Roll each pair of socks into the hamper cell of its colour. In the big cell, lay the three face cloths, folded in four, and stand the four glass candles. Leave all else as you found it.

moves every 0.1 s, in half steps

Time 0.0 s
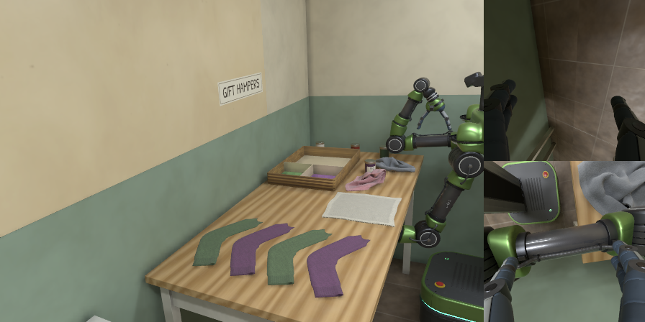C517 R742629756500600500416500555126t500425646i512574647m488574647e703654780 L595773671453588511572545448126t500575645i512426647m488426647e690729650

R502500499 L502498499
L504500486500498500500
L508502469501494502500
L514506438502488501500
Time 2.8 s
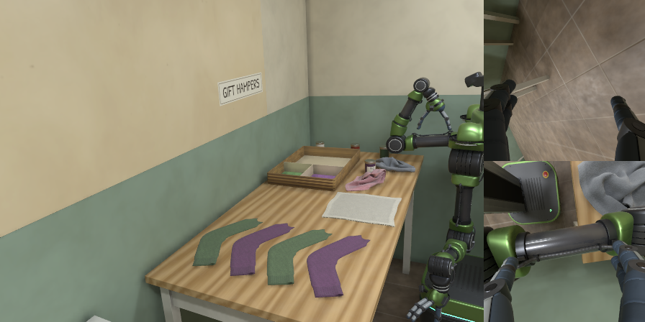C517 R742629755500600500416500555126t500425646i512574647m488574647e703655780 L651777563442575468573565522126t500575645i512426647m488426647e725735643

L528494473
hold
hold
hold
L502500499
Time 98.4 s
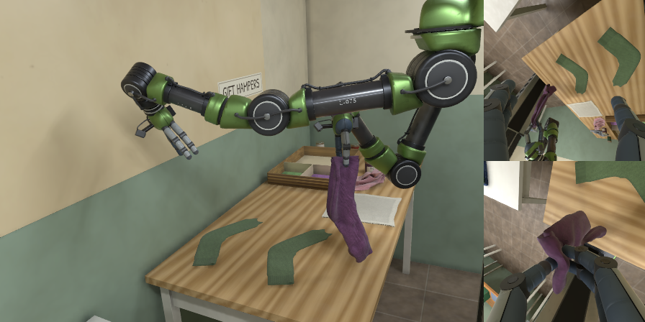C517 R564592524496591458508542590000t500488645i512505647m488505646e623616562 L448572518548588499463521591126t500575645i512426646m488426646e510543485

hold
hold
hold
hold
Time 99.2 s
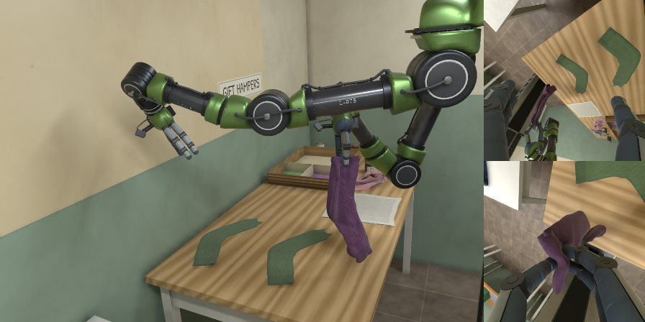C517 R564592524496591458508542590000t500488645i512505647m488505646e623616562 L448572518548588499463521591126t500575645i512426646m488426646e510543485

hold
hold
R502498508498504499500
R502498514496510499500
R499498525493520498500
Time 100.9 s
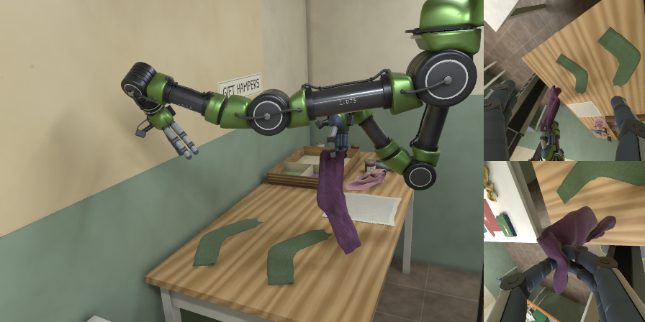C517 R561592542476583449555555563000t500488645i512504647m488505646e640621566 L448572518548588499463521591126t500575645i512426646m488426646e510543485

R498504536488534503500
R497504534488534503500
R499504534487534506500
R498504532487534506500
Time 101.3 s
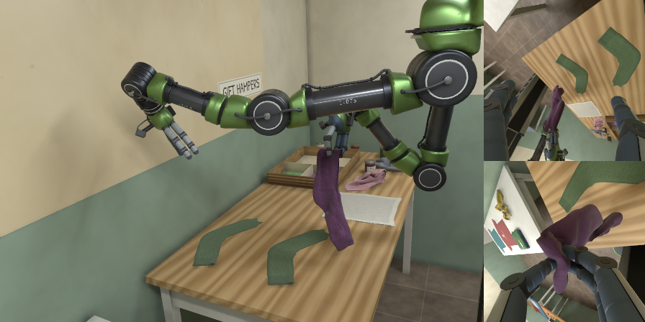C517 R560593548464579450565560548000t500488645i512504647m488505646e648622564 L448572518548588499463521591126t500575645i512426646m488426646e510543485

R498504532487532506500
R499504527490528503500
R500504523492522502500
R500502515494514502500
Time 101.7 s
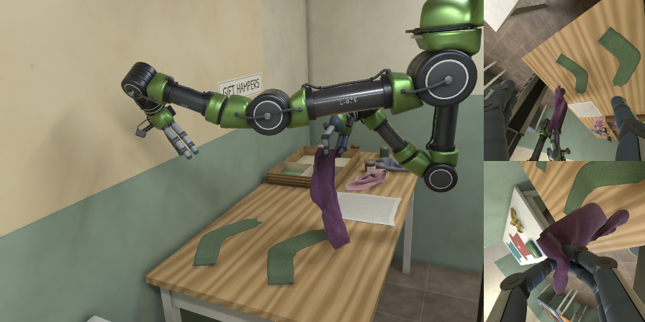C517 R559594552455575451570564533000t500488645i512504647m488505646e656622561 L449572518548588499463521591126t500575645i512426646m488426646e510543485

hold
hold
R502500499500502500500
R502504493
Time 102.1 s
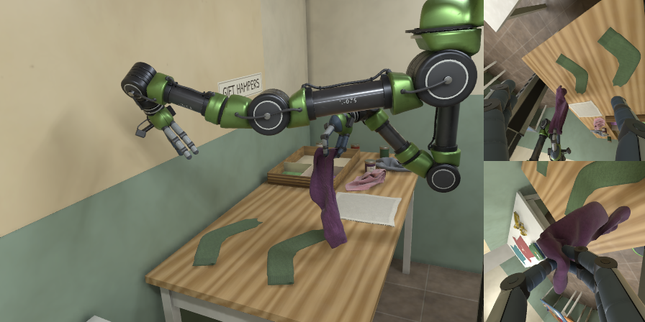C517 R559594553453574452571564530000t500488645i512504647m488505646e657622561 L448572518548588499463521591126t500575645i512426646m488426646e510543485

R501510483502502499500
R500520471504500499500
R499528461505500496500
R498532455505500496500
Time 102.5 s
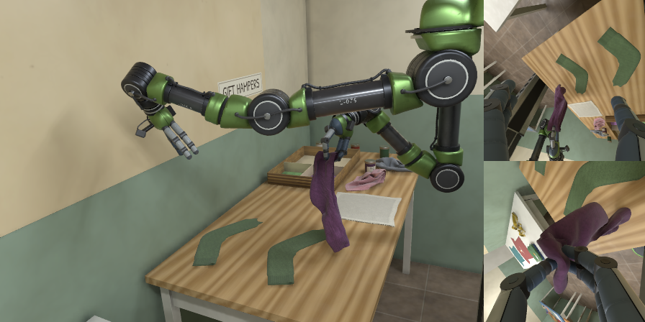C517 R559597550454575453571563531000t500488645i512504647m488505646e660622560 L448572518548588499463521591126t500575645i512426646m488426646e510543485

R497534451505500496500
R499536451505500496500
R499536451505500496500
R497536451505500496500
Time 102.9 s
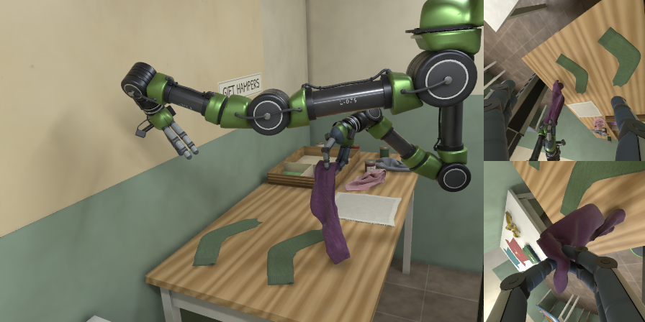C517 R558603542455578456573560533000t500488645i512504647m488505646e664622560 L448572518548588499463521591126t500575645i512426646m488426646e510543485

R497536451505498496500
R497536451505496496500
R495536452507492496500
R495536454510492497500
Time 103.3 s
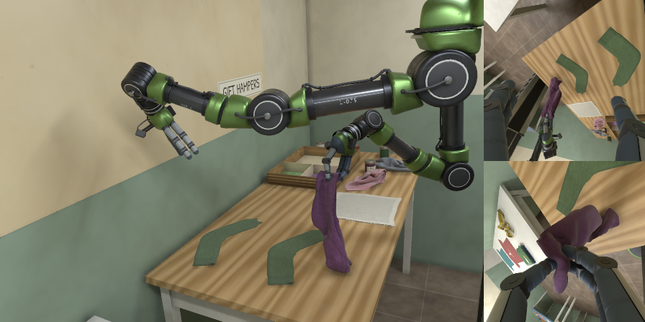C517 R557609534458580457574557536000t500488645i512504647m488505646e665622561 L448572518548588499463521591126t500575645i512426646m488426646e510542485

R495536454510490497500
R495538454509490495500
R495536454509490495500
R495538454509490495500
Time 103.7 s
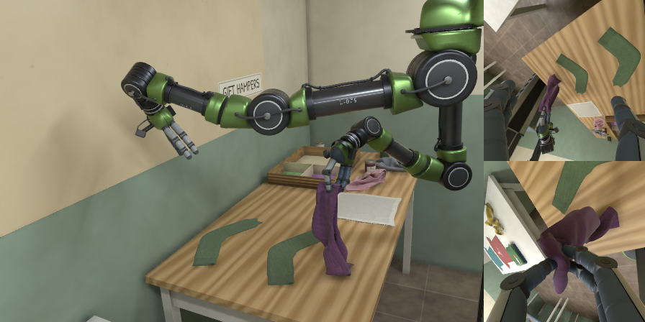C517 R555615527462583460573553543000t500488645i512504647m488505646e664622562 L448572518548588499463521591126t500575645i512426646m488426646e510542485

R495538454509490495500
R495538454509490495500
R495536454507490496500
R495530460508492498500
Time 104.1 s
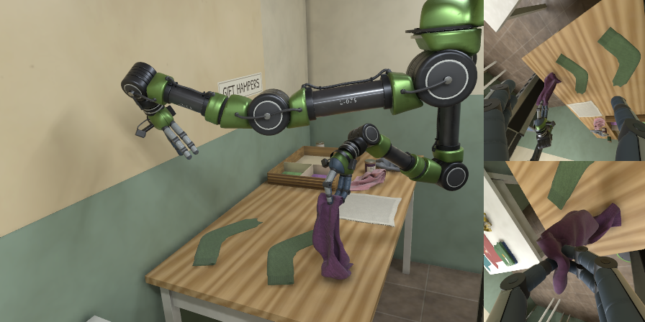C517 R554621519467586462572549550000t500488645i512504647m488505646e661622563 L448572518548588499463521591126t500575645i512426646m488426646e510543485

R497524468506494498500
R499516482
R501508489
hold
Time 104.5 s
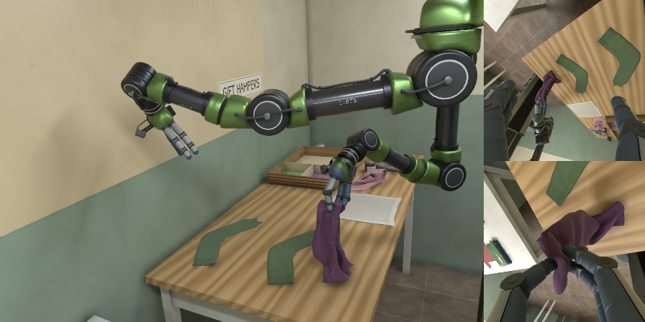C517 R553625515469588464571547553000t500488645i512504647m488505646e659622563 L448572518548588499463521591126t500575645i512426646m488426646e510543485

hold
hold
hold
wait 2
R496502499502496499500
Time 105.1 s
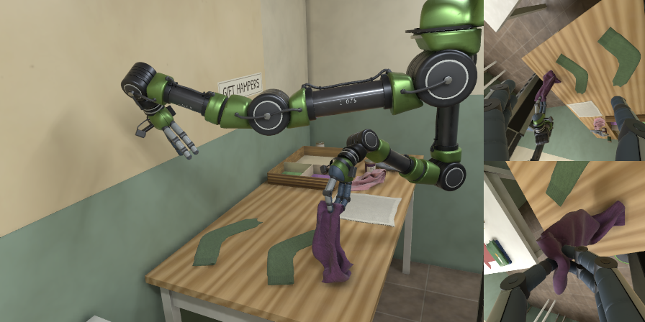C517 R553625515469588463571547553000t500488645i512504647m488505646e659622563 L448572518548588499463521591126t500575645i512426646m488426646e510543485

R486506496504490501500
R471514492508484500500
R459518489512478499500
R453522486515474500500
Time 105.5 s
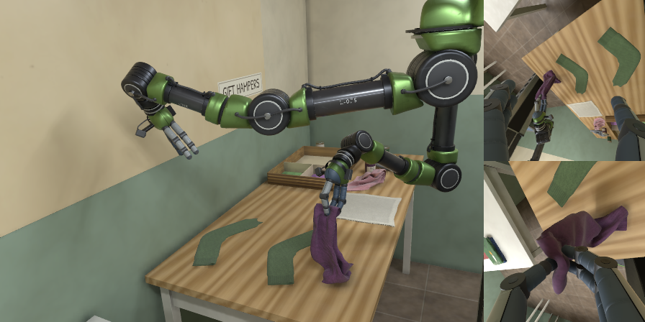C517 R549627514472589465567545560000t500488645i512504647m488505646e653622561 L448572518548588499463521591126t500575645i512426646m488426646e510543485

R453524486515472500500
R454526484515472500500
R457528479513472501500
R462532475510474499500
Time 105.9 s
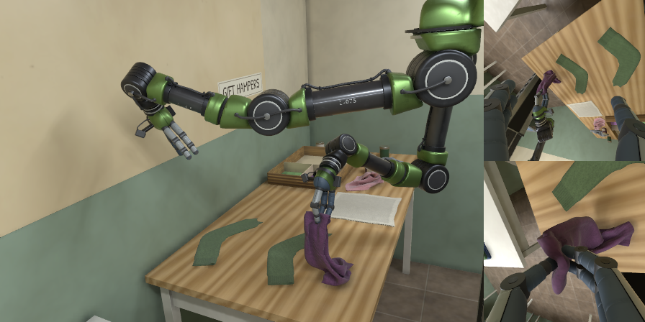C517 R542631511477592468557539572000t500488645i512504647m488505646e642621559 L448572518548588499463521591126t500575645i512426646m488426646e510543485

R467534470508474500500
R472536466508474498500
R475536463506476498500
R479538462506476498500
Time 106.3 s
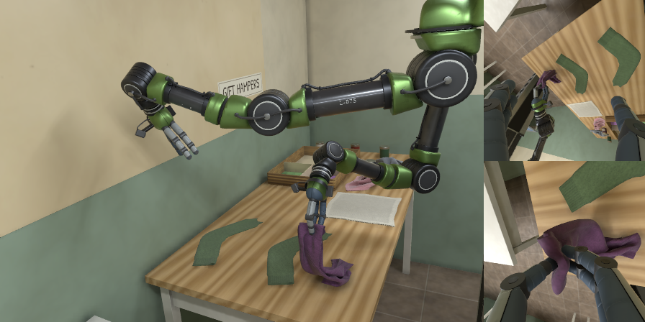C517 R536637506483594469546535581000t500488645i512504647m488505646e634620557 L448572518548588499463521591126t500575645i512426646m488426646e510543485

R483538461506476498500
R485538461506476498500
R487538460506476498500
R491540459504478499500
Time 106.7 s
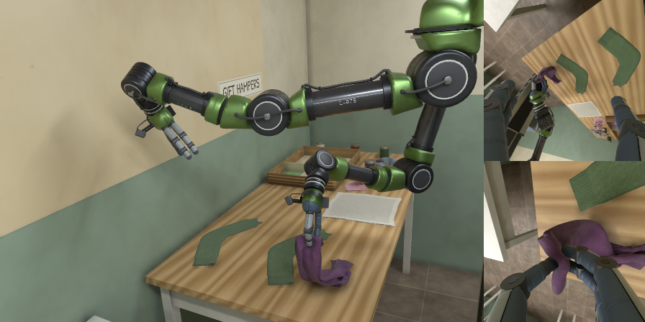C517 R533644500488595471535532588000t500489645i512504647m488505646e627618554 L448572518548588499463521591126t500575645i512426646m488426646e510543485

R496540457504480499500
R503540458504482499500
R505538459504482499500
R509538458504482499500
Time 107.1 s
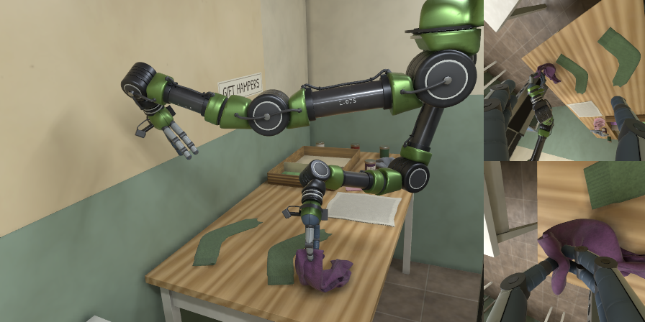C517 R533650493492596472526529592000t500489645i512504647m488505646e623616551 L448572518548588499463521591126t500575645i512426646m488426646e510543485

R511538457504482499500
R511538457504482499500
R511538457504484499500
R509534464502486501500
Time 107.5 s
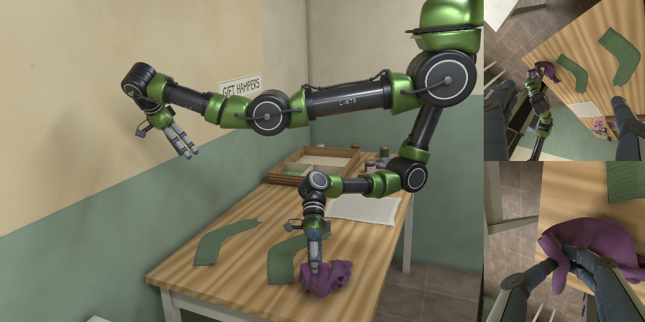C517 R534657486495596474517527595000t500489645i512504647m488505646e620615548 L448572518548588499463521591126t500575645i512426646m488426646e510543485

R506526471502488501500
R506516484
hold
R503502497
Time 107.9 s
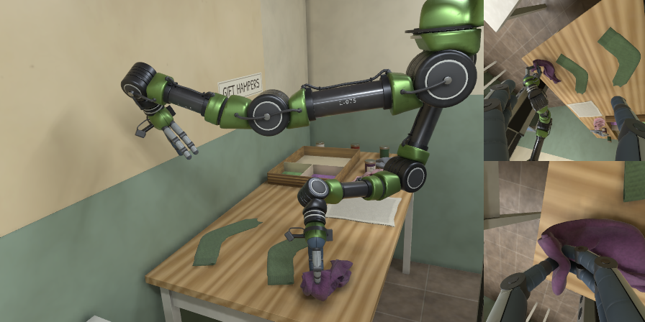C517 R534660483496597474512526596000t500489645i512504647m488505646e619614547 L448572518548588499463521591126t500575645i512426646m488426646e510543485

hold
hold
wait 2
R502500499496500499500
R502504499490500501500
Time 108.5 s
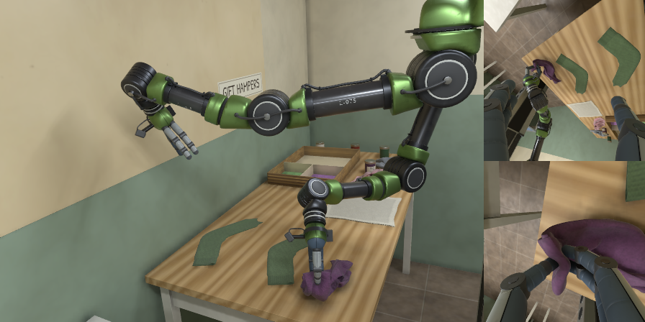C517 R534661482497596473512527596000t500489645i512504647m488505646e619614547 L448572518548588499463521591126t500575645i512426646m488426646e510543485

R502510499482500503500
R501514498476500503500
R502516499472500504500
R504518499472500504500
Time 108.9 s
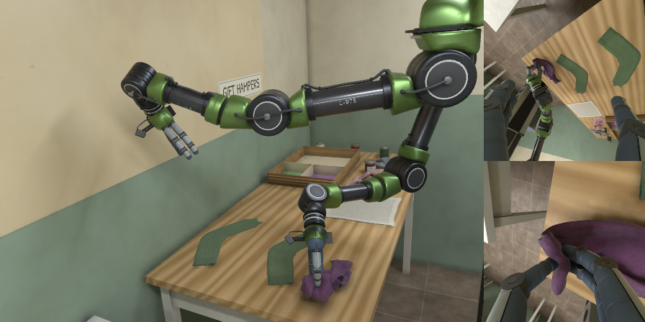C517 R534663481495592461511539591000t500489645i512504647m488505646e620614549 L448572518548588499463521591126t500575645i512426646m488426646e510543485

R504518507470500504500
R504518513470500504500
R505518524470500504500
R506518529472500504500
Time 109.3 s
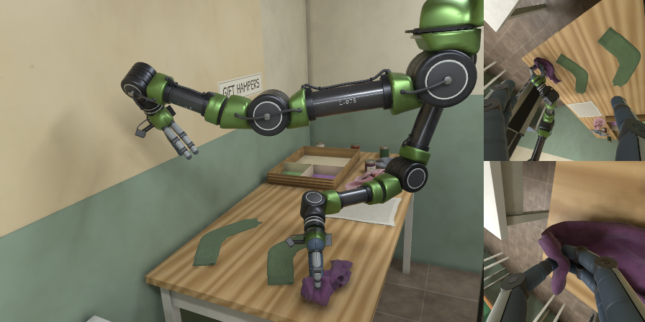C517 R534666483493585447510553584000t500489645i512504647m488505646e622616552 L448572518548588499463521591126t500575645i512426646m488426646e510543485

R505516534472500504500
R505516534472500504500
R505516534476500503500
R507516533480500503500
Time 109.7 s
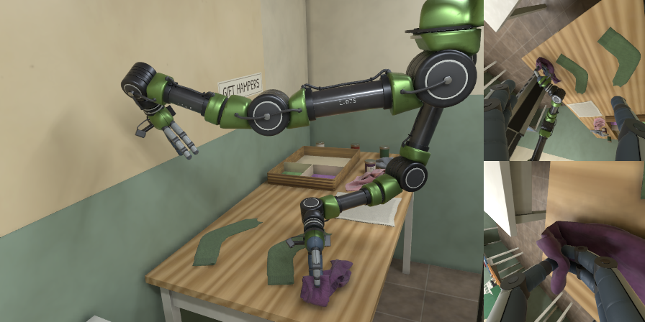C517 R535668488492576435510565575000t500489645i512504647m488505646e624616555 L448572518548588499463521591126t500575645i512426646m488426646e510543485

R507514533484500502500
R507514533486500502500
R508512535486500502500
R507512533486500502500
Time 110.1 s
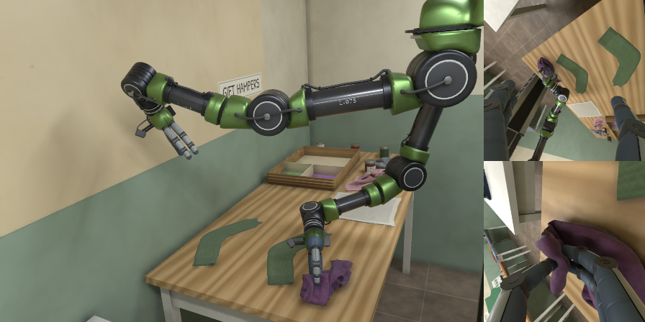C517 R536671493491570429509571570000t500489645i512504647m488505646e624617557 L448572518548588499463521591126t500575645i512426646m488426646e510543485

R506510529
R505510524492500502500
hold
hold
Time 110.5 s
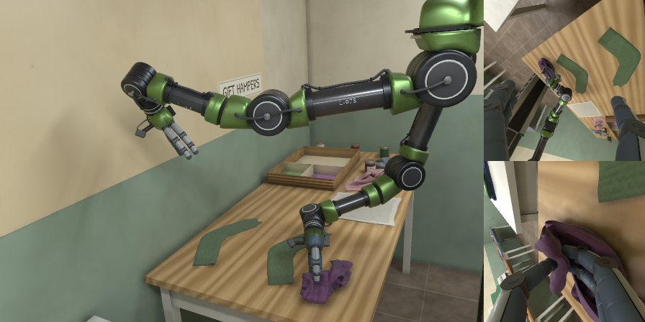C517 R536672497491567427508574567000t500489645i512504647m488505646e624617558 L448572518548588499463521591126t500575645i512426646m488426646e510543485

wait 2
Ri500481490m500482491
Rt500518492i500487493m500488494
Rt500507498i500499498m500498498
Rt500499500i500507500m500506500
Rt500498501i500507500m500506500
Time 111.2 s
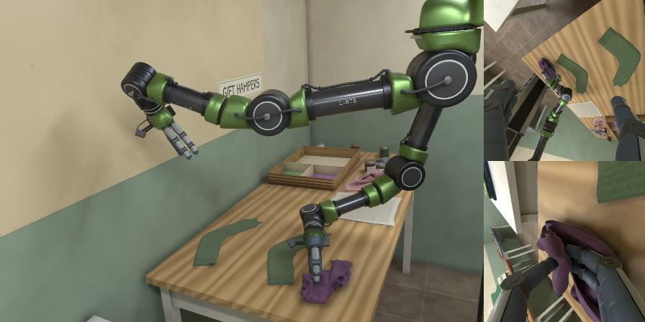C517 R536672497490567426508574567004t500488645i512509647m488509646e624617558 L448572518548588499463521591126t500575645i512426646m488426646e510543485

Ri500506500m500505500
Rm500504500
Ri500501500m500501500
Ri500499500
Rm500499500
Rm500499500
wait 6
R504502505510500497500t500497500i500503500m500503500
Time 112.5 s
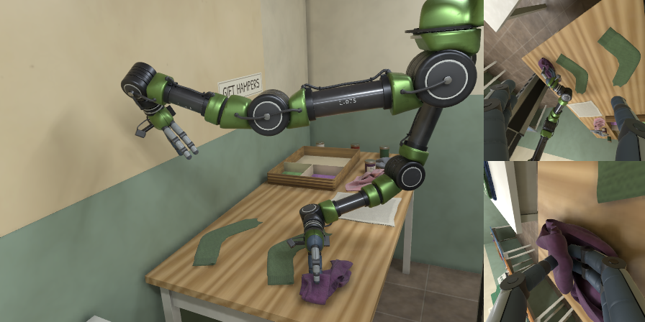C517 R536672497491567427508574567009t500486646i512512647m488512647e624617558 L448572518548588499463521591126t500575645i512426646m488426646e510543485

R505504509522500496500t500489500i500511500m500511500
R505504509532500495500t500483500i500518500m500518500
R505502509536500496500m500515500
R504500507539500497500i500511500m500510500
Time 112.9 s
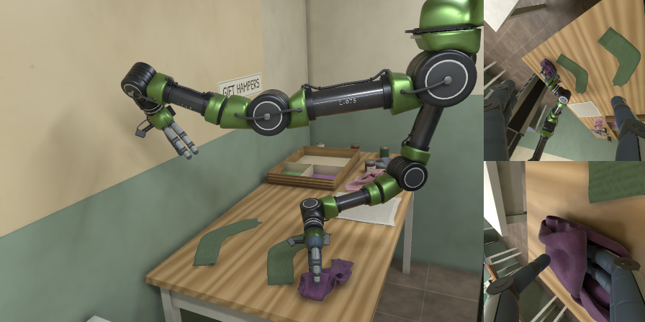C517 R537673498493579439510562578039t500471646i512527647m488527646e625617558 L448572518548588499463521591126t500575645i512426646m488426646e510543485

R502500508538500496500i500508499m500507500
R502498508538500496500i500507500
R502498508536500496500i500506500m500505500
R502496508537500498500i500505501m500504501
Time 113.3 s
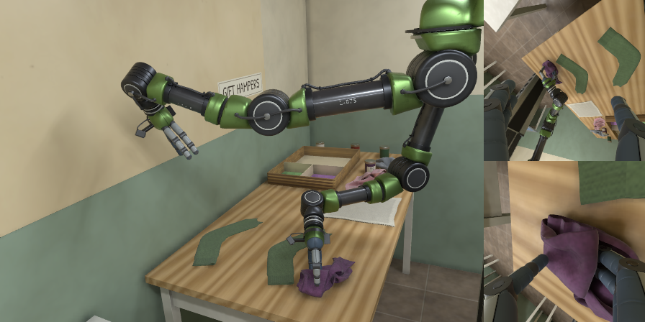C517 R537674500495590456511544589045t500469646i512532646m488531646e626617556 L448572518548588499463521591126t500575645i512426646m488426646e510543485

R502494508536500496500
R502494506538500496500
R504492505536502496500i500501500
R504492505534500497500i500498500m500498500
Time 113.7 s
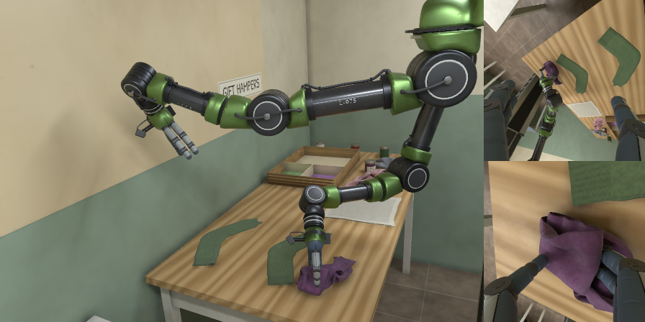C517 R537673501497597475512525596048t500469646i512534647m488533647e625617554 L448572518548588499463521591126t500575645i512426646m488426646e510543485

R504492505531500498500i500497500
R502494506522500498500i500497500
hold
hold
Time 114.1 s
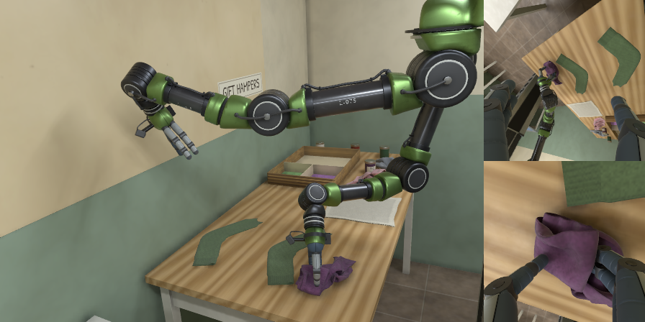C517 R537673502499599487512513598045t500469646i512532647m488531647e623616552 L448572518548588499463521591126t500575645i512426646m488426646e510543485

Ri500499500
R502498499
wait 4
R503498503502500499500t500492500i500507500m500507500
R504498505504500501500t500484500i500515500m500514500
